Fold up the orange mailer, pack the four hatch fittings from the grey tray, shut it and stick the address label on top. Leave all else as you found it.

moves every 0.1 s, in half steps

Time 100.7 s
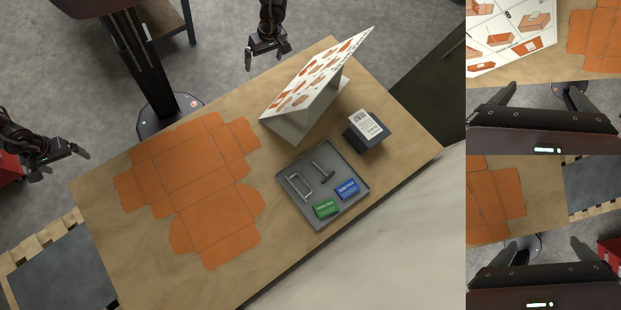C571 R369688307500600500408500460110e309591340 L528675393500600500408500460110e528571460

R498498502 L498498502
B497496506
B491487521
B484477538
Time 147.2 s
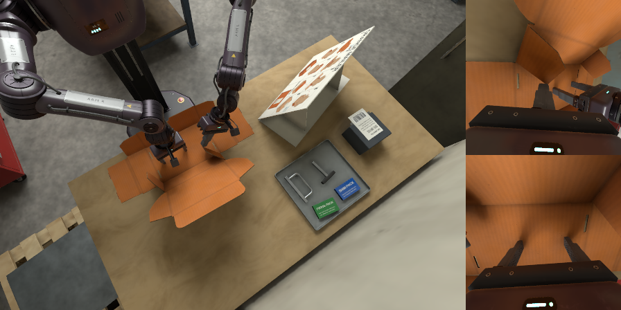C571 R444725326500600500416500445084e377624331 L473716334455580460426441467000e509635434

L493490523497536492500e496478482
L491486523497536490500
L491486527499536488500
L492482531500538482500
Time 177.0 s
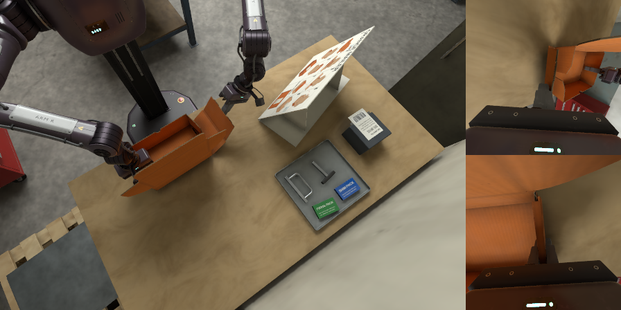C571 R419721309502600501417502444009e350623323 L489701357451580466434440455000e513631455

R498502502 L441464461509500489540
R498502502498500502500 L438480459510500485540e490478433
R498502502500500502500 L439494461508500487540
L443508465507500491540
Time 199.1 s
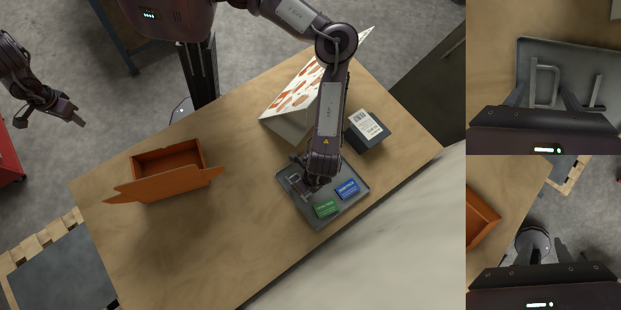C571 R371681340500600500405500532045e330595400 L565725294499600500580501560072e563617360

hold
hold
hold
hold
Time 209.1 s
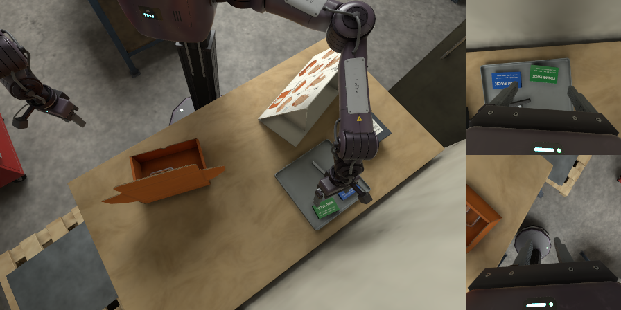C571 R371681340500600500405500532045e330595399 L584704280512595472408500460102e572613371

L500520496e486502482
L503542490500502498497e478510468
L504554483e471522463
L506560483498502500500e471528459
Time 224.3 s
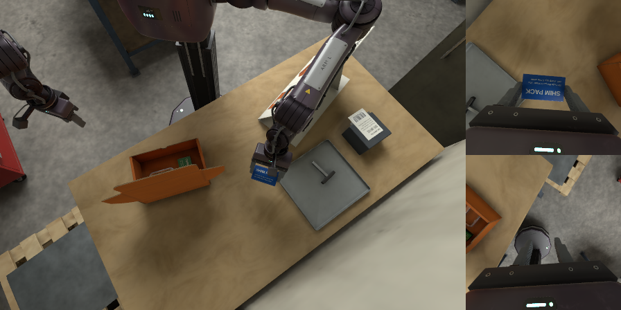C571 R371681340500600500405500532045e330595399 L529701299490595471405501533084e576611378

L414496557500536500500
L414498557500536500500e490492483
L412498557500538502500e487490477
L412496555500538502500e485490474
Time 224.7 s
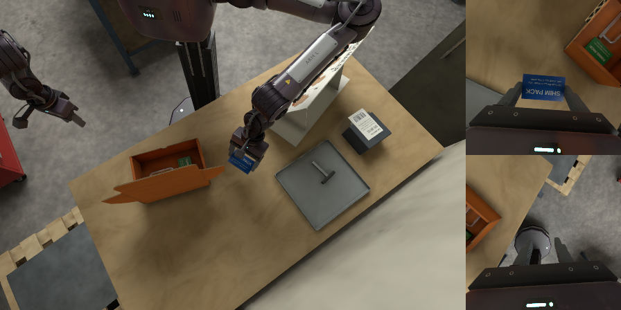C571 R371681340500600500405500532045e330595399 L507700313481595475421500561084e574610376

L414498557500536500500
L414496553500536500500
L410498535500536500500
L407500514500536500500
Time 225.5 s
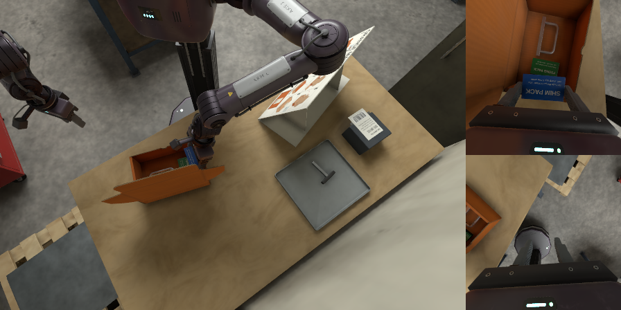C571 R371681340500600500405500532045e330595399 L465702315471595489465500593084e552607350

L435538480498520500500e430520456
L460560489500512500500e450534470
L481566494e465534480
L496562499e474534489
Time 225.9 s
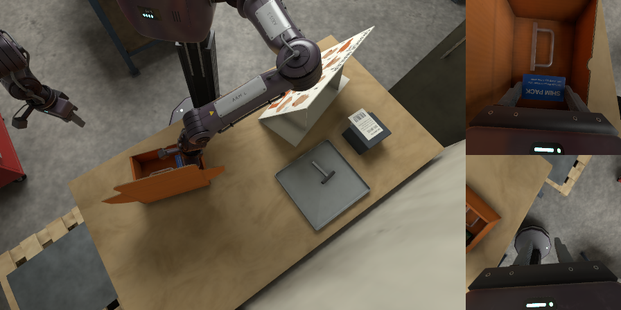C571 R371681340500600500405500532045e330595400 L456715312471595492472500596084e539613343

L502546500e485526494
L504530501498500500511e492516497
L502512502
hold
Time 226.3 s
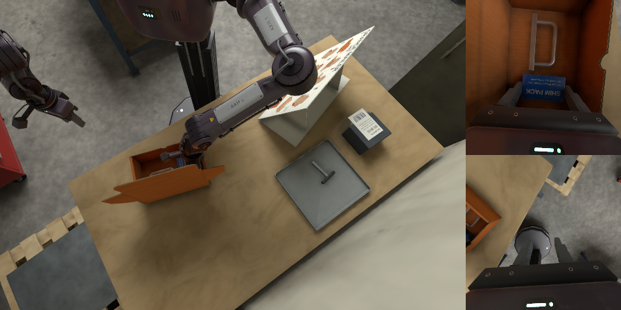C571 R371681340500600500405500532045e330595400 L456721312470595491472501596084e537617342

hold
hold
hold
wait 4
L504500501
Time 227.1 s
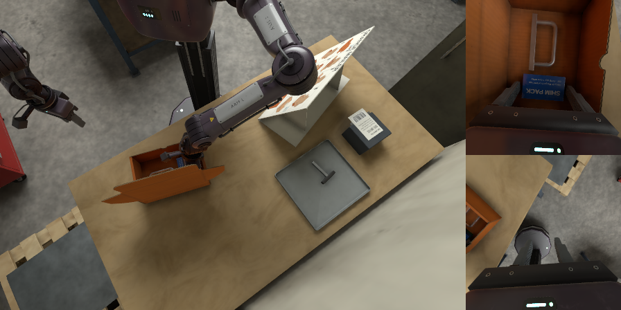C571 R371681340500600500405500532045e330595399 L456721312470595491472501596095e537616342

L506500501
hold
hold
hold
L509472505
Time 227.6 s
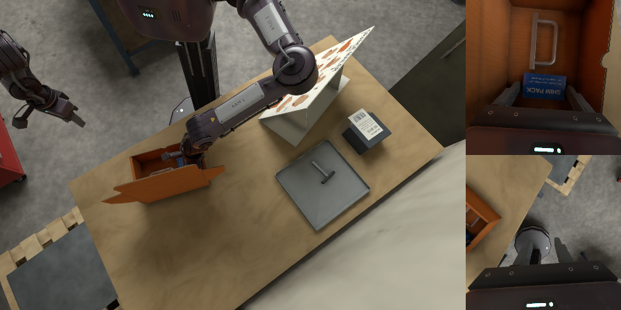C571 R371681340500600500405500532045e330595399 L457721312470595491472501596095e538617342

L519442508
L532422512
L545420519500504500500e546454527
L562438527500512498500e555462535
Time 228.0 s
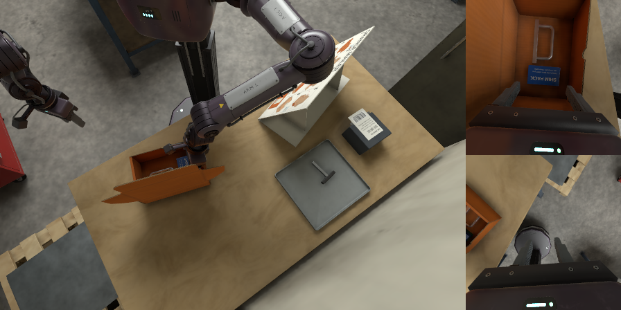C571 R371681340500600500405500532045e330594400 L463706315470595491473501596095e547608347

L581464532499518494500e560478543
L595484533499522494500e565490552
L602494530499524494496e562496557
L607498517499526492500e555498556
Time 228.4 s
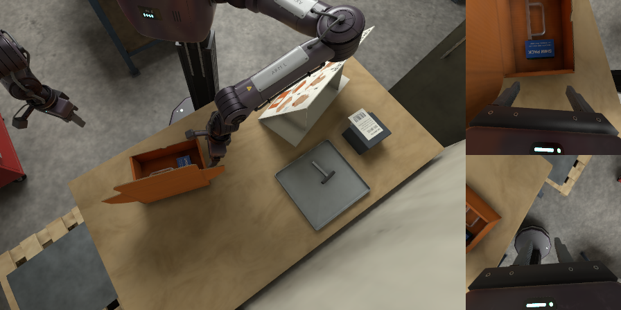C571 R371681340500600500405500532045e330595400 L483701321473596494489503599095e562605359

L605498499497526492488
L602500481499526490500
L601500467499528490489
L600500463497528490500
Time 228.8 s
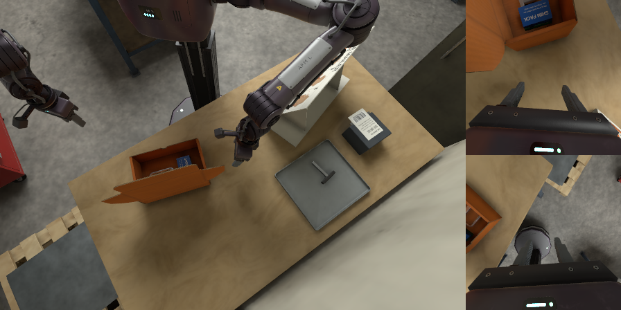C571 R371681340500600500405500532045e330595399 L506701318478598498510504599076e570606369

L602500463497528492493
L602498463497528492500
L602500465497528490492
L603500473497528490500
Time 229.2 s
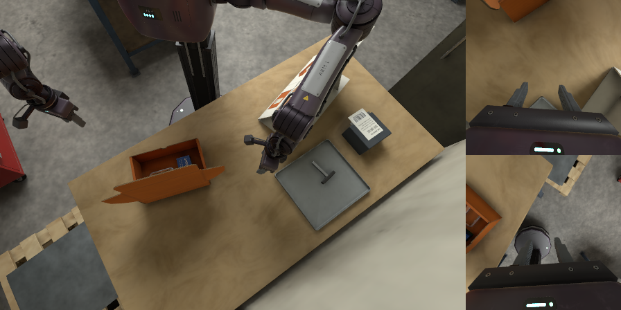C571 R371681340500600500405500532045e330595399 L529701310484599500531505595061e572606372

L604500481497528490493
L606502491497528490500
L607502499497528490492
L607502505497528490500
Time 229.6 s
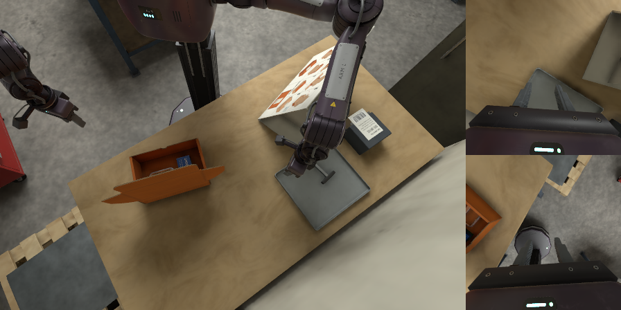C571 R371681340500600500405500532045e330595399 L553702307490600501551504586046e574607375

L607504505497528490493
L607504505499528490500
L605504503499528492495
L589502503497524492500
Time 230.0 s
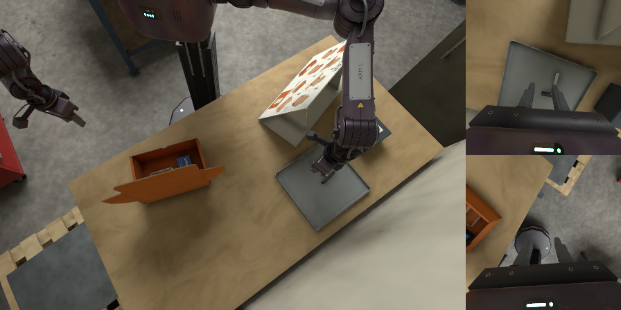C571 R371681340500600500405500532045e330595399 L578703308496600501569502573034e575608377

L569500503497518492500e500514496
L536498501498510496500
L511498505500504498500
L498496502
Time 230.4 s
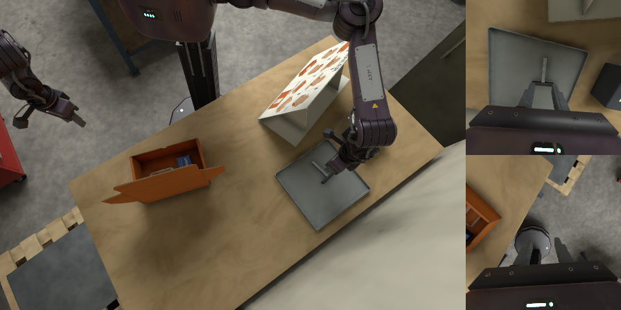C571 R372681340500600500405500532045e330595399 L588703308499600500575500566034e575610377

hold
hold
hold
L496498502
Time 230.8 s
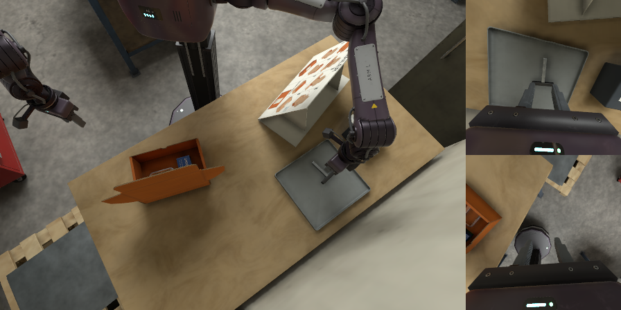C571 R371681340500600500405500532045e330595399 L587703308500600500575500566034e575610377

L494498503
hold
hold
hold
L499520504
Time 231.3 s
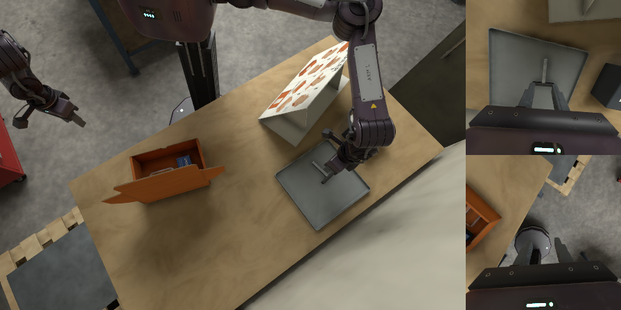C571 R371681340500600500405500532045e330595399 L587703308500600500575500566034e575610377

L499544504
L500558504
L500562502
L499556504498500500500
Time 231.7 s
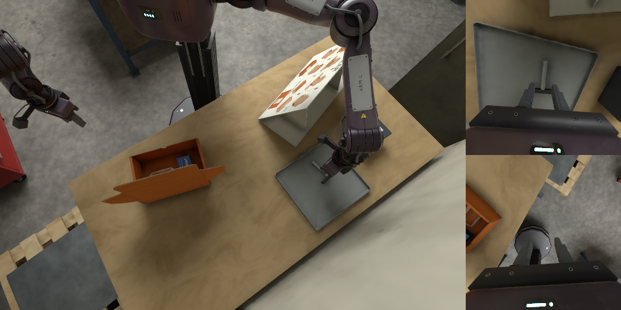C571 R371681340500600500405500532045e330595399 L587716308500600501575500566034e573613374

L498542502
L498530502
L498520502
L498510502
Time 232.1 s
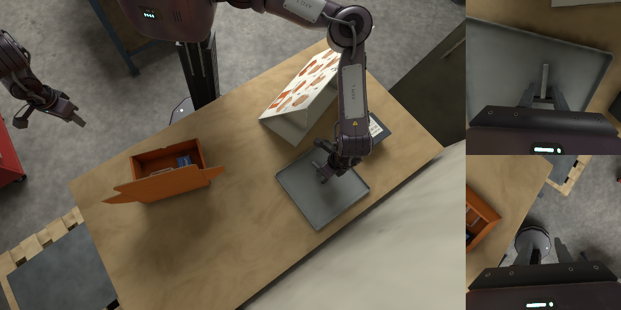C571 R371681340500600500405500532045e330595399 L587724308500600500575500566034e572616371

hold
hold
L498496502500500500466
hold
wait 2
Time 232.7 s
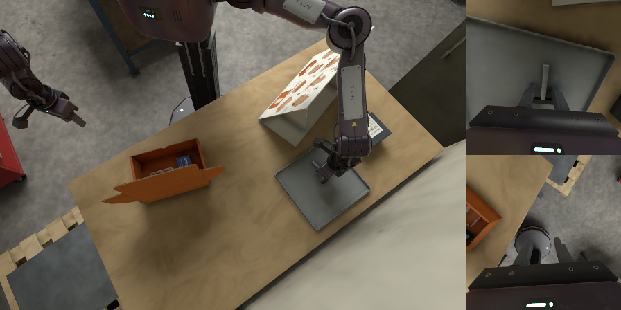C571 R371681340500600500405500532045e330595399 L587725308499600500575500566034e572616371

hold
hold
hold
hold
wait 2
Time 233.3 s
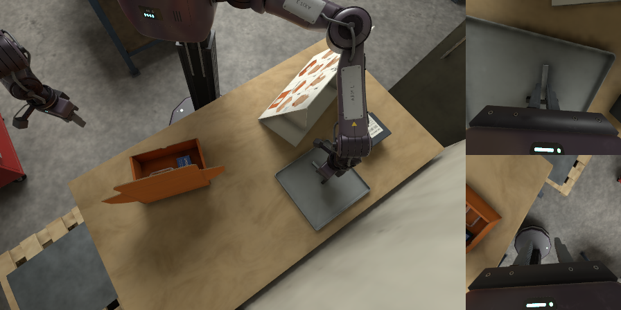C571 R371681340500600500405500532045e330595399 L587725308499600500575500566009e572616371

L496468502
L494438503
L482416504500496500500
L465410508500490500500
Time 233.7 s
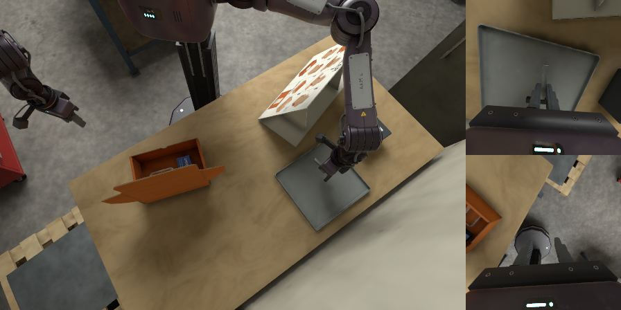C571 R372681340500600500405500532045e330595400 L585711308500600500573501568009e575613376

L440428507500482500500
L418456508500474500500
L402478508502468500500
L394490509502464500500
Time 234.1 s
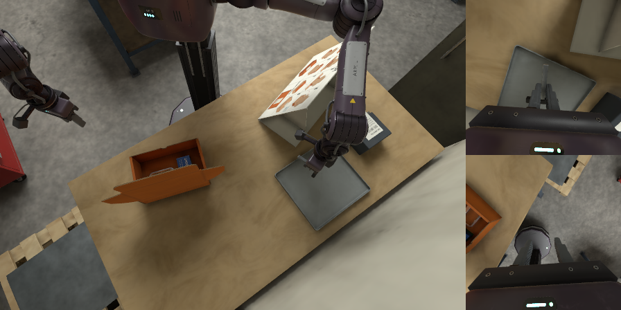C571 R371681340500600500405500532045e330595399 L566703309500600500557500582009e576611379

L390494510500464500500
L391492512498464500500
L391492514500462502500
L393494511500462502500
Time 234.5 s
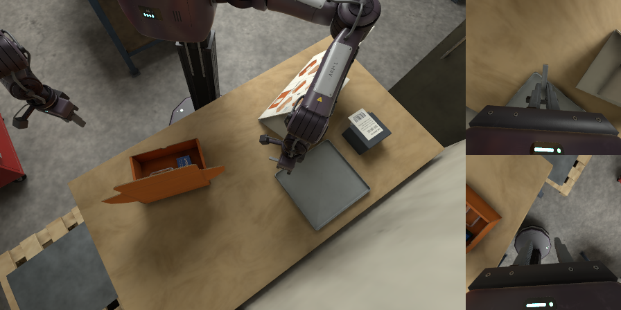C571 R371681340500600500405500532045e330595399 L542702311500600500532500595009e574611375

L392494509500464500500e472494453
L393494511500464500500e466490450
L396496519500466500500e464492452
L397494529500468500500e460490453
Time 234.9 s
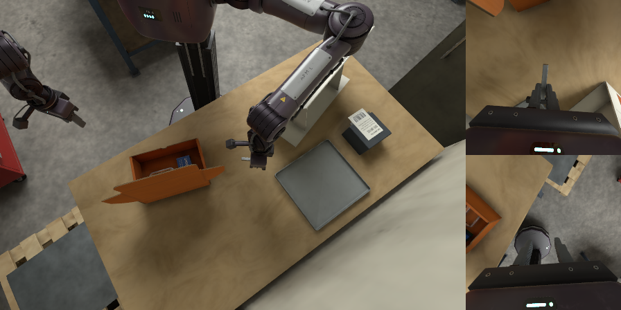C571 R371682340500600500405500532045e330595399 L518701314501600500506500600009e568610366

L400492539500472502500e460482457
L403496544500476502500
L405498544500478500500
L404498536500480500500e441490449
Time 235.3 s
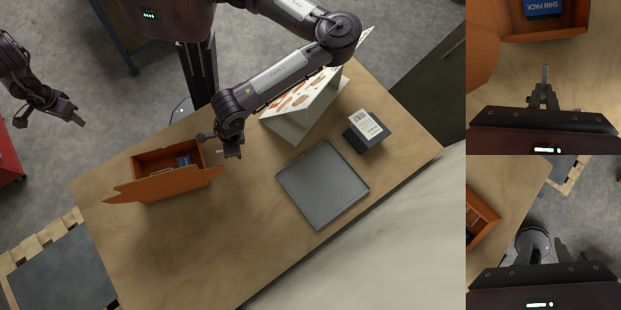C571 R371681341500600500405500532045e330595400 L496701323500600500487500599009e559608356

L401498514500484502500e425478445
L400498490500486500500
L402502476500488500500
L401502468500490502500e404504456
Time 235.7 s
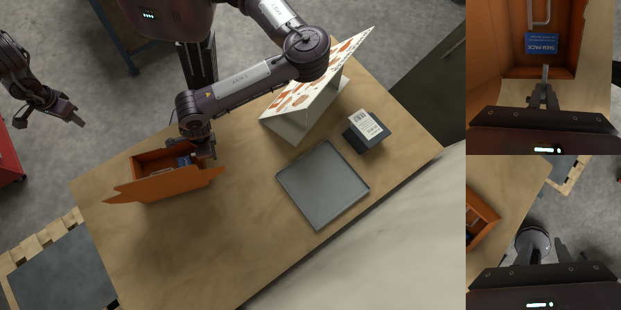C571 R371681340500600500405500532045e330595399 L474701319500600500477500597009e541605344

L403502466500492502500e393486463
L407508469498492500500e394494471
L429526477498494500500e415518480
L454546486e438532488
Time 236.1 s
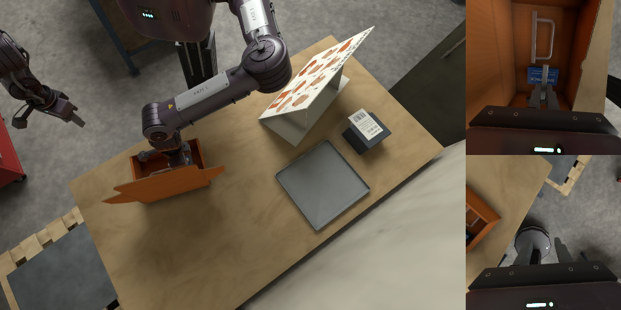C571 R371681340500600500405500532045e330595400 L455706313501600500472500596009e520605337

L481558492498498502500
L500560498
L506546501
L504528501500500500512
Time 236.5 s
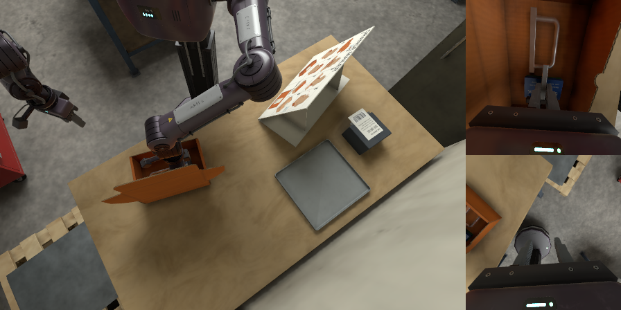C571 R371681340500600500405500532045e330594399 L454717312500600500472500596009e515613336

L502512504
hold
L502498502
hold
hold
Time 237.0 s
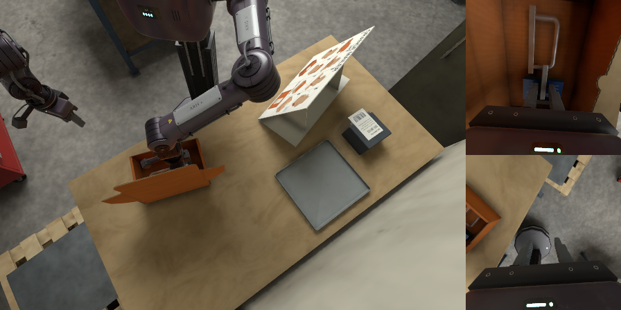C571 R371681341500600500405500532045e330594400 L454719312500600500472500596021e515614336

hold
hold
L506498501
hold
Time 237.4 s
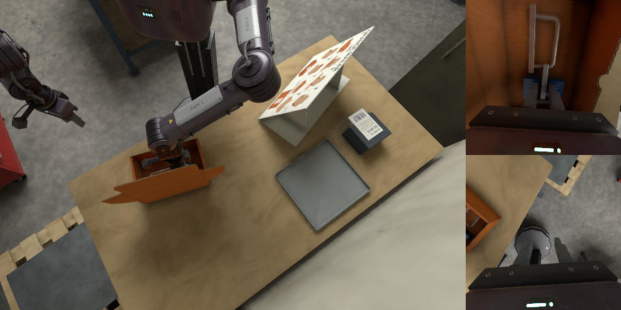C571 R371681340500600500405500532045e330594399 L454719312500600500472500596021e515614336

hold
hold
R506496487496492499500 L502484502
R511496472491482495500 L502468502
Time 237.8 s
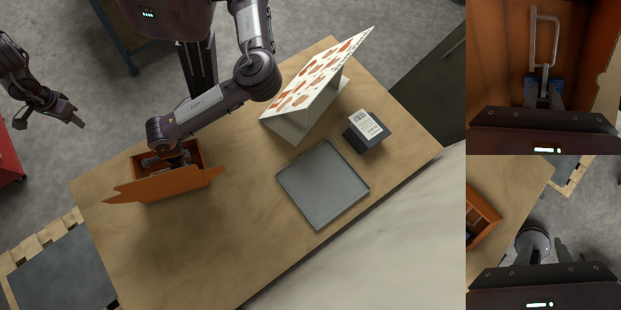C571 R371681338502600498404502528045e330594399 L454716311500600500472500596021e515613336

R515494460489476493500 L505454505
R518492453487472494500 L507448511500500500491
R520492449485468494500 L512446517
R520492447485468492500 L520448528500500500479
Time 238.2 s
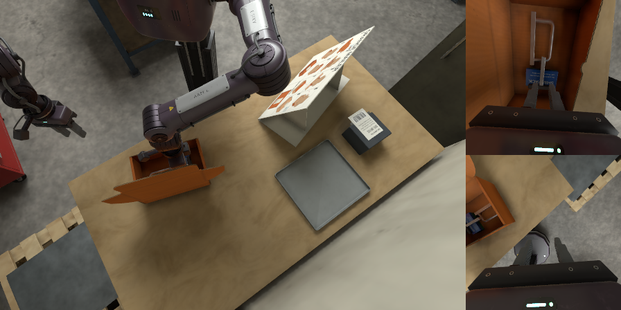C571 R375680327509599490401509505045e331594397 L456705314500600500472500596021e520608337

R520492449485470492500 L528454533500500502500
R520492449485470492500 L537464536499500504500
R520492449485468492500 L546472533497500508500
R520492449485468492500 L552476528498500512500
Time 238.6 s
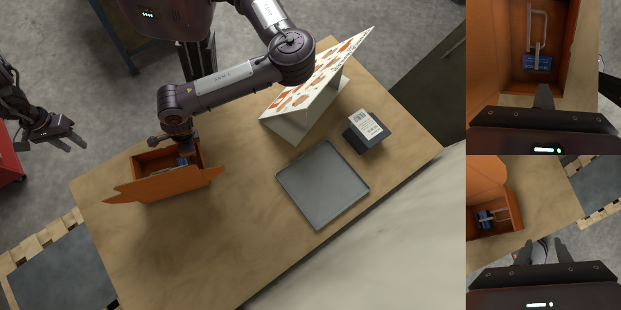C571 R379679315519597482403515480045e333595394 L464697321495600498472501596000e533604341

R520490449485470492500 L557480523498500514500
R520490449485470492500e517496476 L559482521496500517500
R520492451485468492500 L559482521494500519500
R518490451485468492500 L559484519494500519500
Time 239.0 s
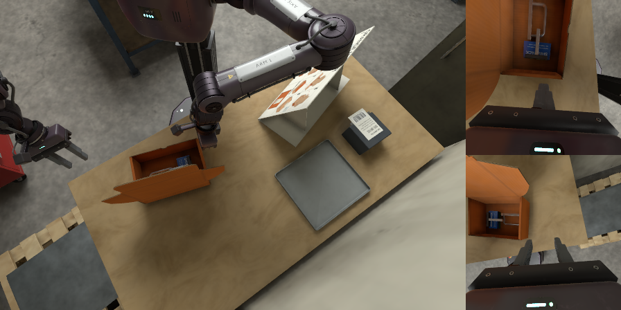C571 R383677303530593478412517455045e336595389 L477694326482598494471501596000e554605352

R518490453485470492500 L558484513496500517500
R518492453485470492500 L555484507496500517500e567508572
R518492451485470492500 L547482492496500517500
R516492452485470492500 L541482477496498515500
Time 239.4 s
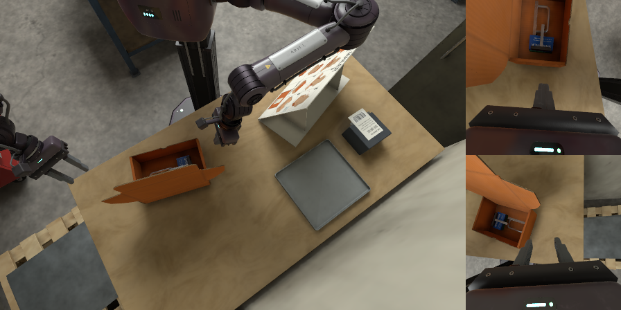C571 R387675292541588476427516434045e340596383 L488690325469595490471500596000e570608369

R516492452485470492500 L533484460498498512500
R516492452485468492500 L530484448497500510500
R516492452485468492500 L527484444497500510500
R516492454487470492500 L525482442495500511500
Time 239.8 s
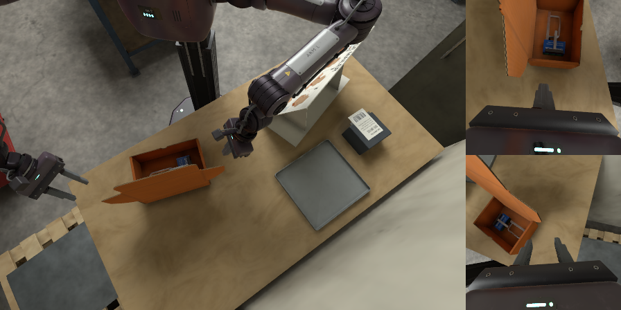C571 R391674281552582479446512416045e347598375 L495687313461591488471500596000e574609374

R516492454487470492500 L525482442495500511500
R519492455485470492500 L525482444495500511500
R521498461485474494500 L519484445497500510500
R525506471487478494500 L512488450497500508500
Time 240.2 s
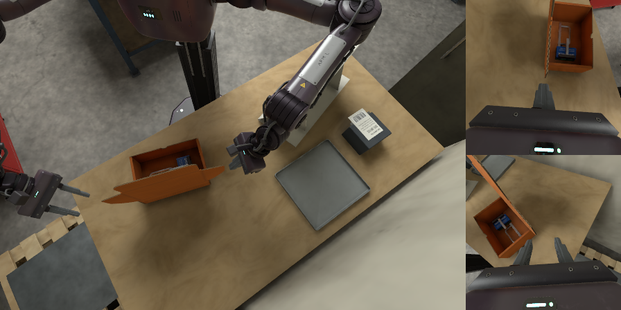C571 R396673271561577483467506406045e358601365 L501683300454587486471500596000e573609373

R528518484491484495500 L503492459
R526526499496492499500 L498494468498500502500e483488474
R517516506 L496494484e488492481
Le495498491
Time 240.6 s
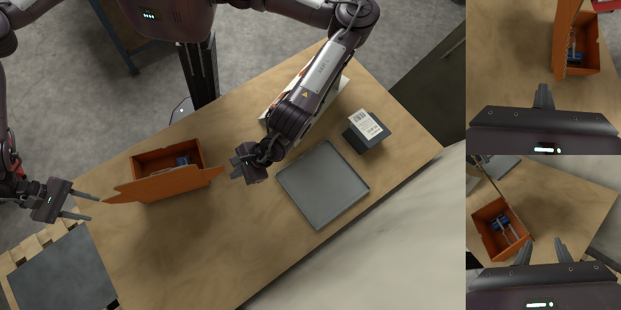C571 R401678269563576485472504404045e363606362 L501682294452586485471500596000e571608370

R499498506
L499500504
hold
hold
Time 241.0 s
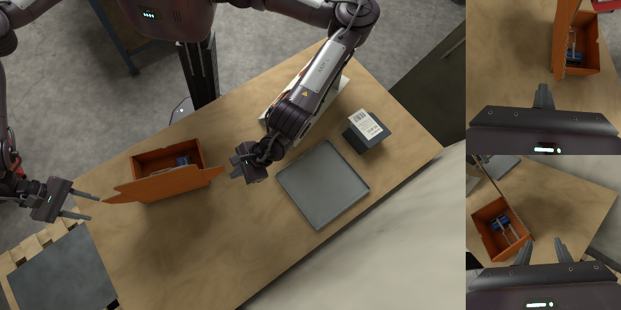C571 R401678269563576484472504404045e363606362 L501683294452587485471500596000e571608370

L496498502
R497498506 L494498503
R497498506
hold
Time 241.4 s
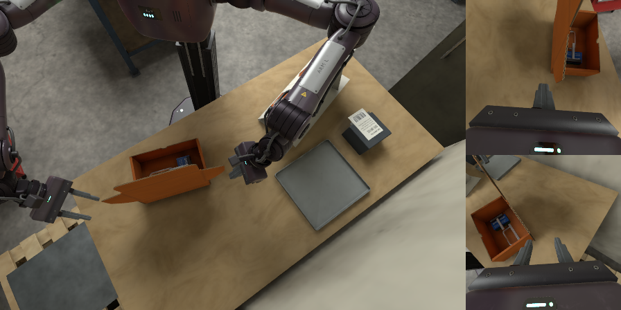C571 R401678270563576484472504404045e363605362 L500683294452587485471500596000e571608369

hold
R513516508 L494498503
R526532513500498500500 L490498503
R534542516 L488498501500498500500
